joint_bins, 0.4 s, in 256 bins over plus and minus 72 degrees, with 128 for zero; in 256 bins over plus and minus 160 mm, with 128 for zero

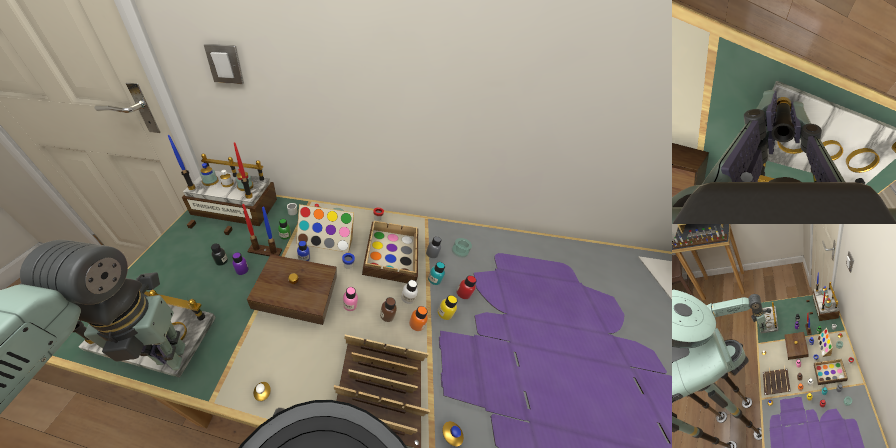R joints -114 96 82 131 80 92 -19, 465 270 48, 0 0 -100, -3 100 0, 16. Torso joints 572. Base. Camera 238 -9 547, 73 -8 -68, -11 -99 0

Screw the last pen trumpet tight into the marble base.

128 123 126 128 130 133 210 22 128 128 128 128
